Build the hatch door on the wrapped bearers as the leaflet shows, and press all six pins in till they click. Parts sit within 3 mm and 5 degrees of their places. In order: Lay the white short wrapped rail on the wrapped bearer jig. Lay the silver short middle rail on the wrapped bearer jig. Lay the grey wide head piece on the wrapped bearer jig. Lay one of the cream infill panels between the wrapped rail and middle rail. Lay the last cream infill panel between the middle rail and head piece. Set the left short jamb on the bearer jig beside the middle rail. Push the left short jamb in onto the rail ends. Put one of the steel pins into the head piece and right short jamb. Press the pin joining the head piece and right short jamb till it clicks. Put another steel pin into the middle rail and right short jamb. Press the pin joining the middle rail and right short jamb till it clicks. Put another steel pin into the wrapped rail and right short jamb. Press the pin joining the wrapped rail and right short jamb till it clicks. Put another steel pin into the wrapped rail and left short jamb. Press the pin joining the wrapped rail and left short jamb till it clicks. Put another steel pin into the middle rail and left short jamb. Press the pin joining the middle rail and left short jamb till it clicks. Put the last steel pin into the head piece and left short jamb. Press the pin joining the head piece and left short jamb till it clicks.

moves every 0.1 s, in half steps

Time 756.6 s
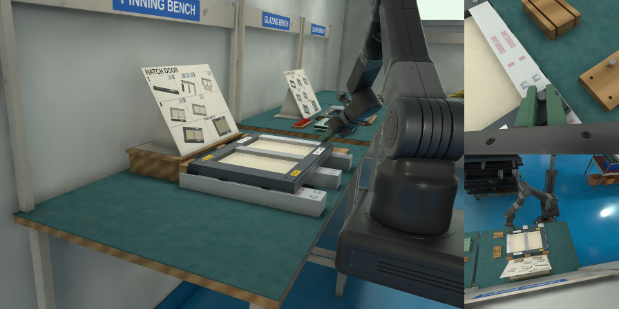C516 R586581594460568561583500555011e597465504

hold
R500504498
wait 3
R500500498500500500512
hold
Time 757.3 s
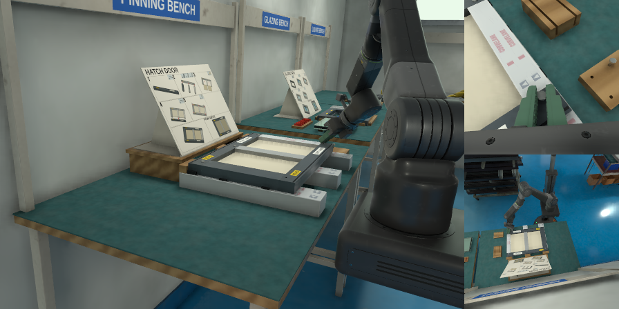C516 R587582594459568561583500555011e598465504

hold
hold
hold
hold
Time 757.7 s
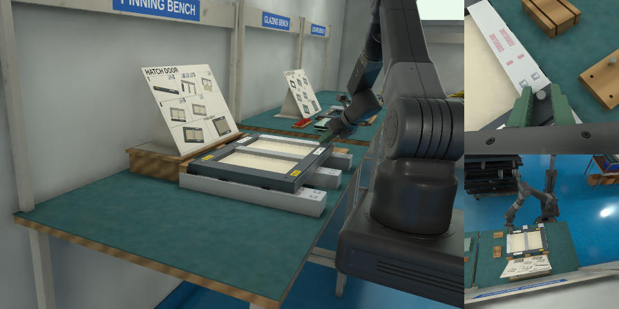C516 R587582594459568561583501555023e598465504

R498496498
R499492496
R499486496
R495480495
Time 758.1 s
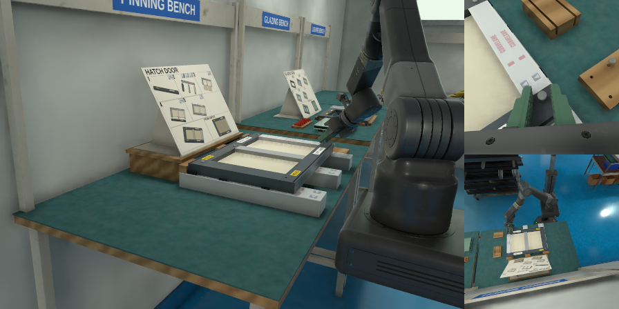C516 R587581594459568561583500555023e597464504

R491480492
R485488490
R484500489
R487512492500498498500
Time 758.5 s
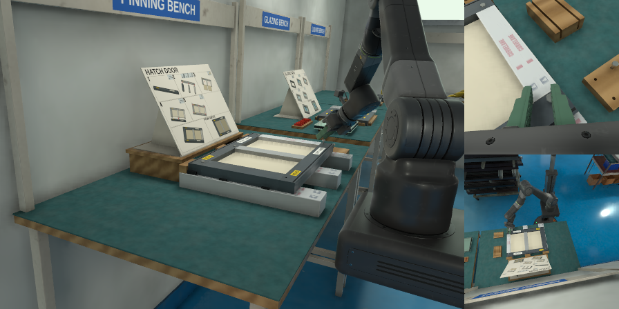C516 R584579593460568561583500555023e596462502

R495520495
R498524498500500500500
R500530498
R499532496
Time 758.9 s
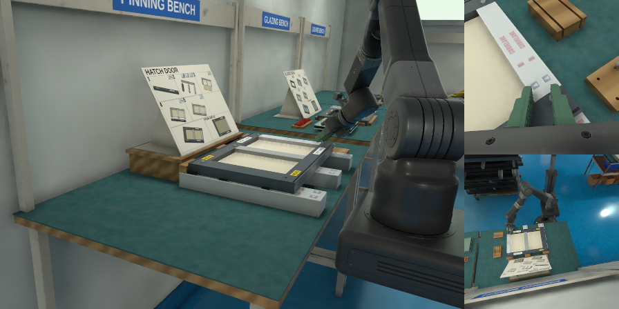C516 R583581592460567562583499556023e596464503

R498528498
R499522496
hold
R499522496
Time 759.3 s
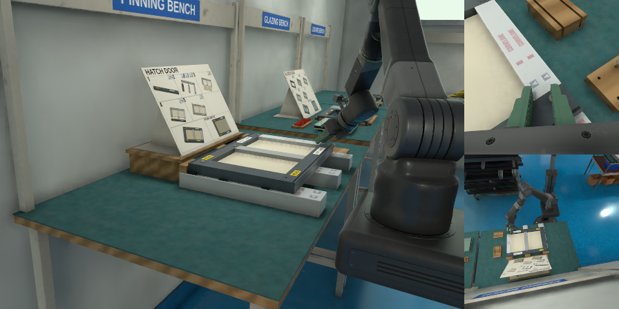C516 R583582592460567562583498556023e596465504

hold
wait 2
R497508495
R499492496
R502464498
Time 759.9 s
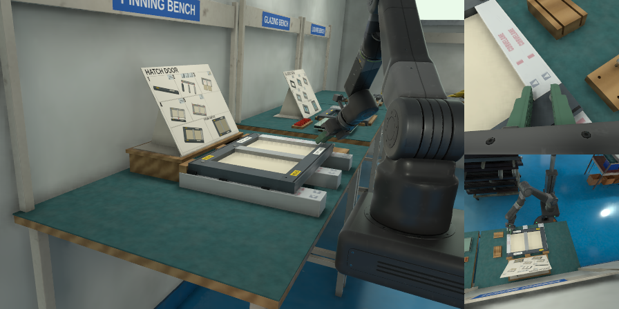C516 R583582592460567562583499556023e596464503

R510442504498500500504
R524462524
R540500551
R549522571
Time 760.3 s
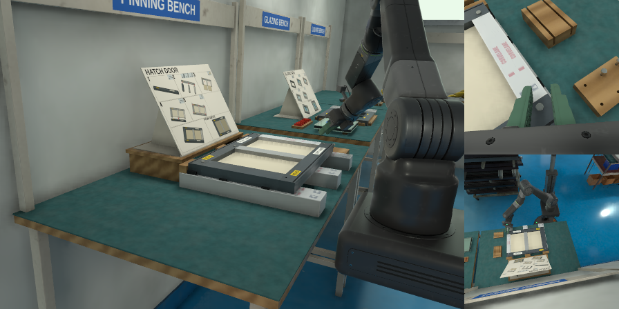C516 R587575596460568561583500556023e597463503

R551528573
R551528573
R553530573
R549530571
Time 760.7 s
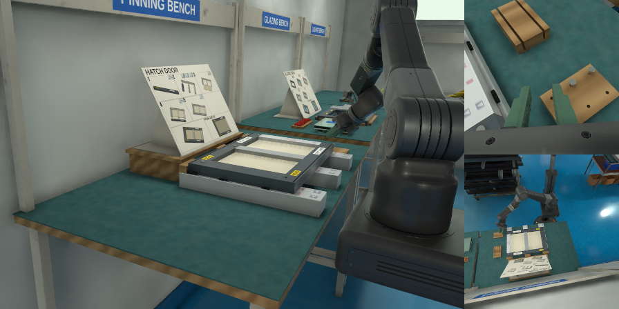C516 R600582615459569560583500556027e603478513

R544532564
R527532547
R507532530
R498524514
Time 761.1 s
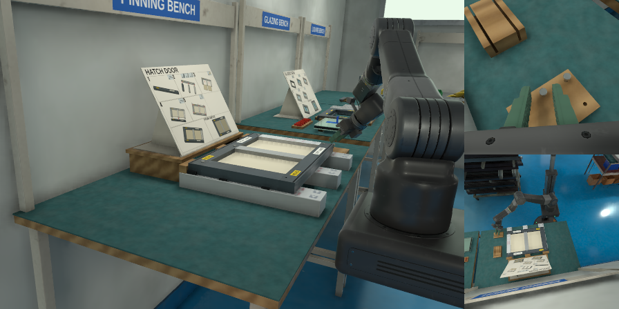C516 R606589626459569560583500556027e606491519

R495516505
hold
hold
R500500498
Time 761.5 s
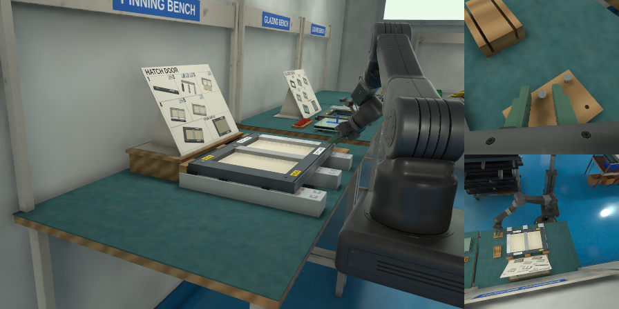C516 R605591627460568561583500556027e606493520

hold
hold
R498502500
R498506502
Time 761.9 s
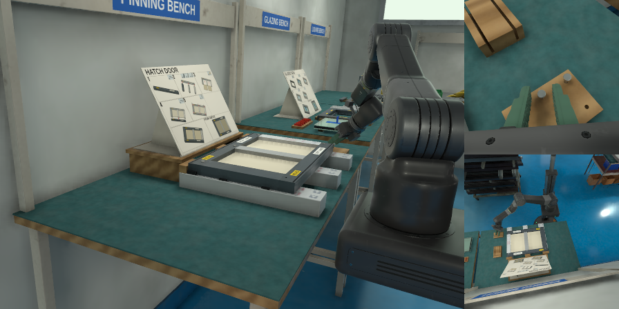C516 R605592627460568561583500556027e606494520

R495514503
R495518505500502502500
R495514505
R498508502
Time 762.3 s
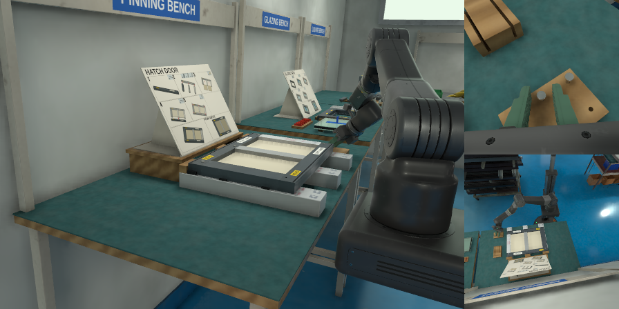C516 R604595628460568561584500555027e605497521

R498504500
hold
hold
R500498498502500500474
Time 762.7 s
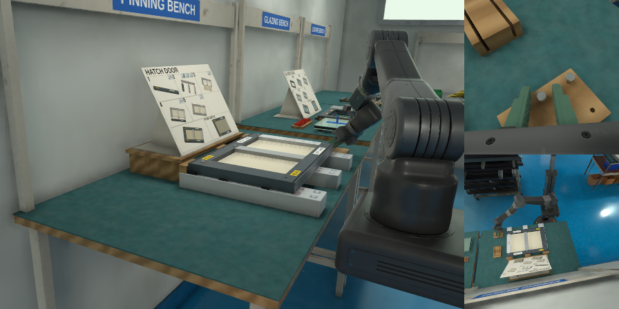C516 R604596629460568561584501555027e605498522

hold
R500498498500500500500
hold
hold
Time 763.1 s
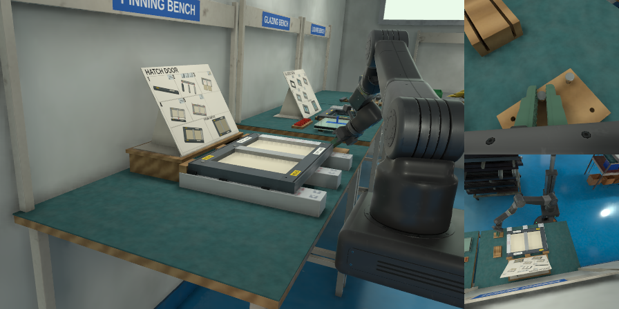C516 R604596629460568561584500555011e605498522

hold
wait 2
R500490498
R500480498
R501462496
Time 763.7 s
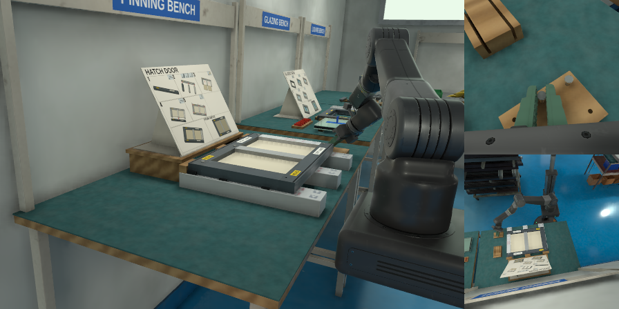C516 R604594629460568561584500555011e605496521

R499446496
R497424493
R492414485500498500500
R479430456500496500500
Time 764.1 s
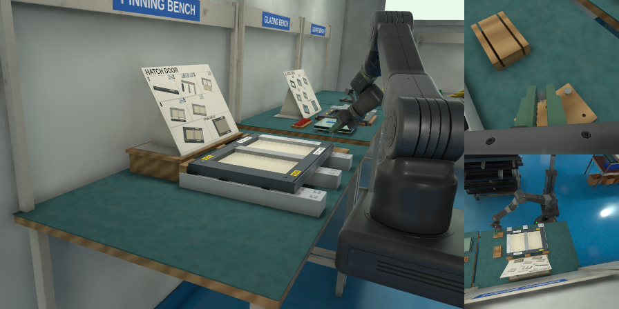C516 R603578626459568561583500556011e604486517

R463458427500492500500
R453472411500492500500
R452476407498492500500
R450480405498490500500
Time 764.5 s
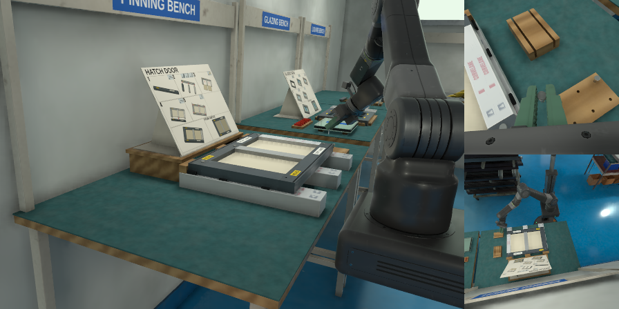C516 R594572607456568559580500560011e601469507

R450484405500490500500
R450486405500490500500
R451488403498490500500
R451490403498490500500
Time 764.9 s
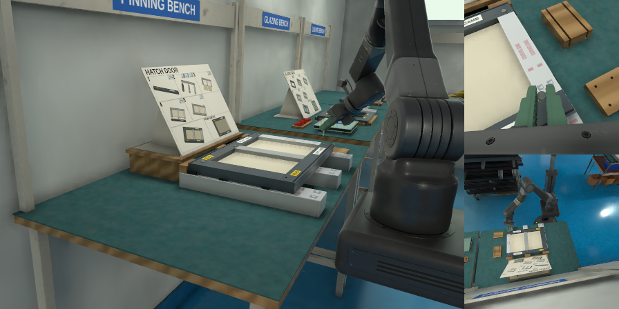C516 R583569587453568555576500565011e597457497

R450494405500490500500
R450498405500490500500
R451502403500490502500
R451504403500490502500
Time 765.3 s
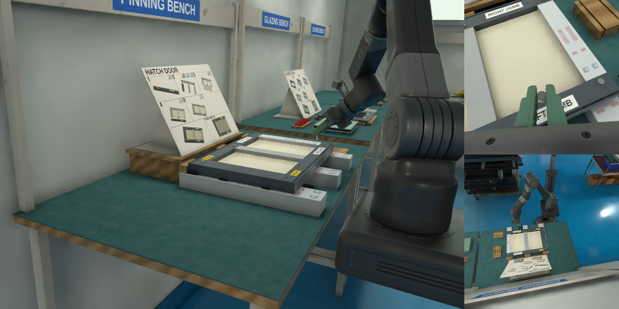C516 R573569566449568552571500570011e594449488

R450506405498490500500
R450508407498490500500
R455512414500492500500
R471522441500494500500
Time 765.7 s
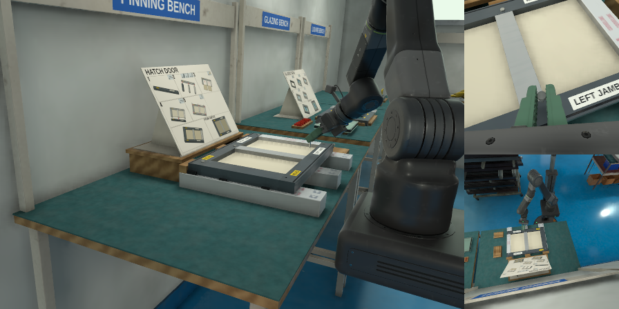C516 R563571548446568549567499574011e591444482

R487528469
R496526489
R499518496
hold
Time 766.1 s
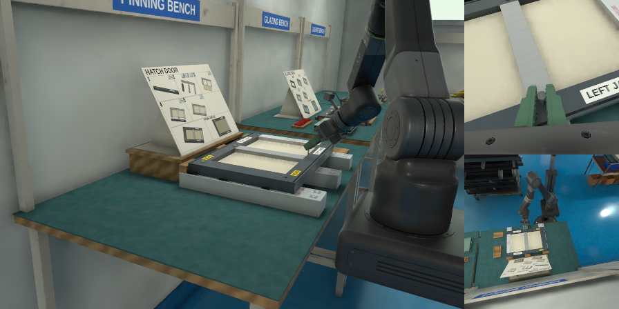C516 R562576546446569548566500575011e591447485

hold
hold
R500500500
R500502500
R500506500
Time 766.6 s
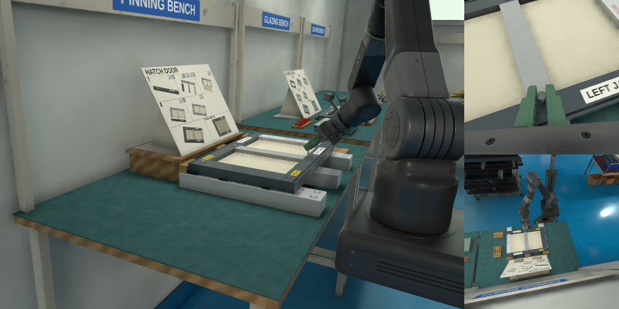C516 R562577546446569548566500575011e591447486

R500508500
R500512498
R498514498
R498516498
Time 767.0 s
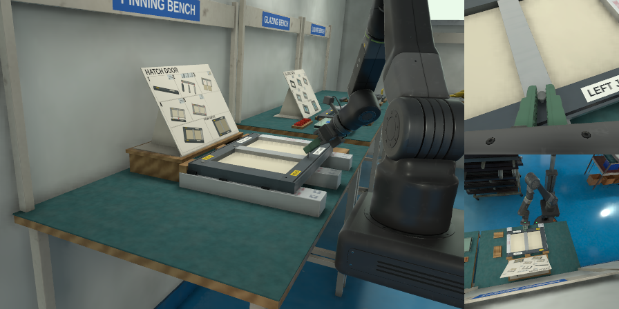C516 R562579546446569548566500575011e591449488

R500516498
R500514498
R500510498
R500506498
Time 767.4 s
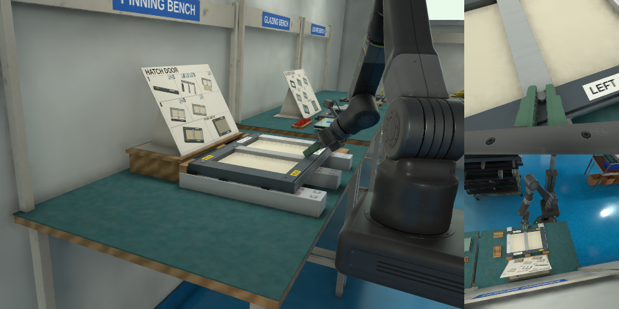C516 R562582546445568548566500575011e592451491

R500504498500500500500
hold
hold
hold
R500500500500500500512
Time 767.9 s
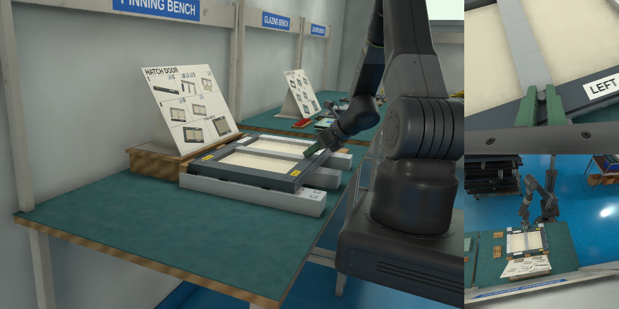C516 R562582546445568548566500575011e592451491

hold
hold
hold
hold
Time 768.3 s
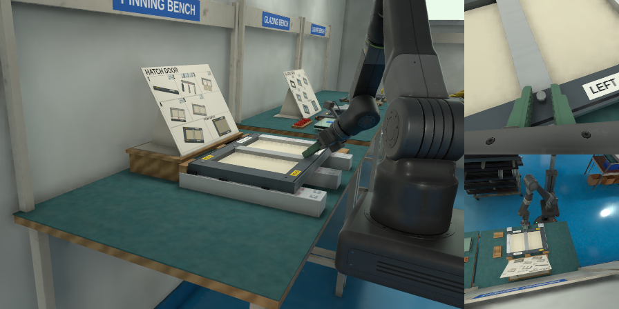C516 R562582546445568548566500575023e593452491

hold
hold
R498492498
R499484496
R493480491
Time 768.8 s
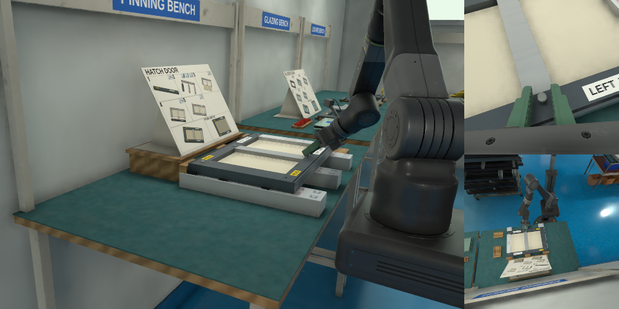C516 R562580546445568548566500575023e592450490

R488482486
R486496486
R490510488
R495520493
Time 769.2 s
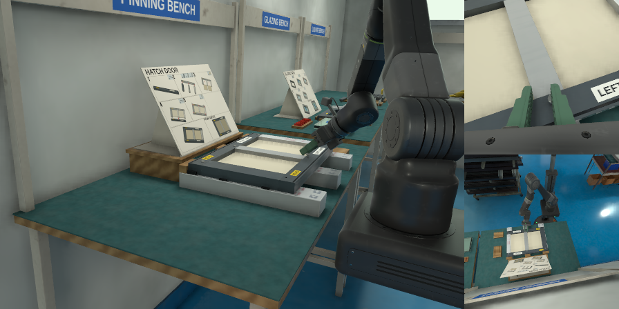C516 R560580544445568549566500575023e591449488

R499528496
R498532498
R498530498
R499524496
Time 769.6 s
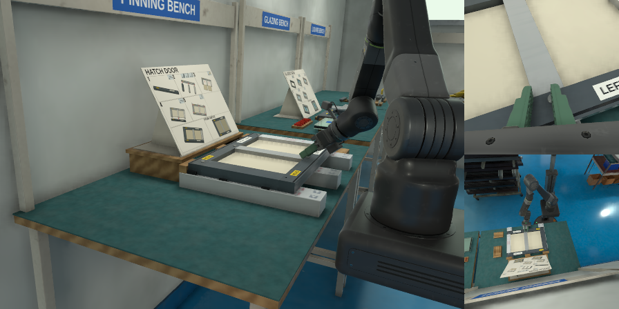C516 R560582544445566550566499575023e592451491

hold
R496524497
hold
hold
R496508497
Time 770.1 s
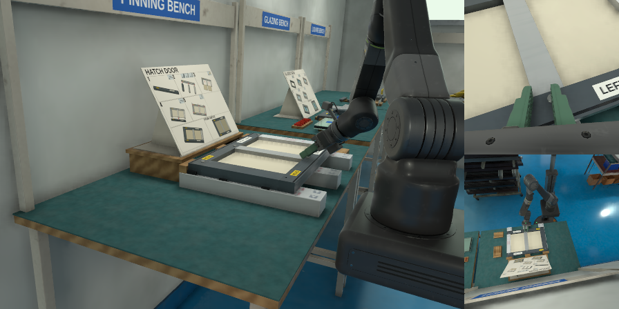C516 R560582544445566550566499575023e592452491

R498490498494500497503
R502460502
R511436508498502500500
R528450537498508500500
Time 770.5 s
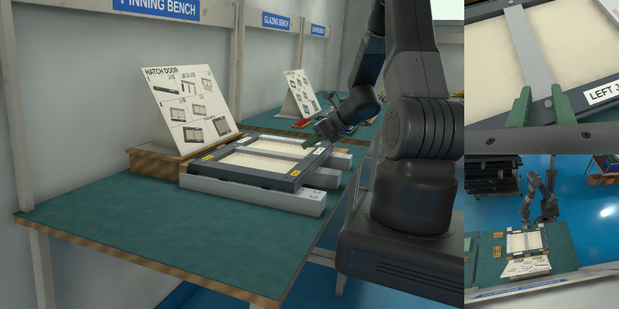C516 R561575545445568549567500575025e591446484

R543480572498512500500
R550496591500514500500
R550500591500516500500
R548500591500516500500
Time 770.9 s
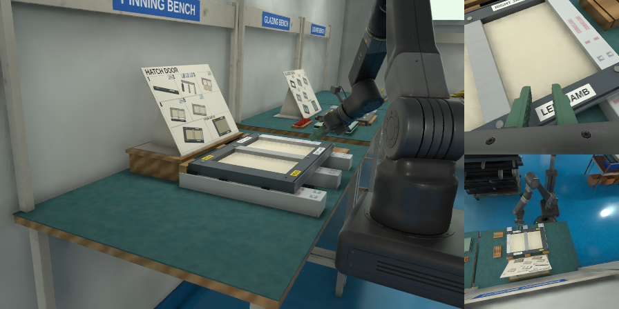C516 R572572565451568554575501567026e593448487

R550502591500516500500
R550504591500516498500
R550508589502516498500
R550510589502516498500
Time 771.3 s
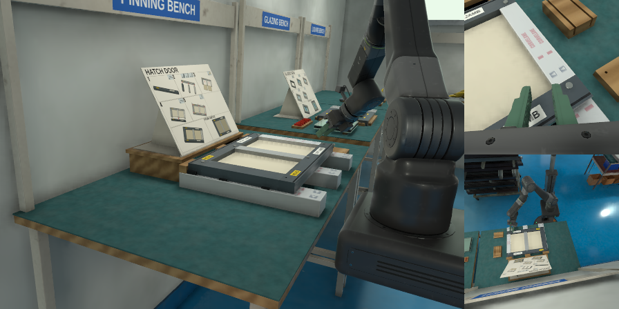C516 R583574585458568560582500558026e596455495

R552512589500516500500
R550514589500516500500
R550518589502516498500
R550520589502516498500
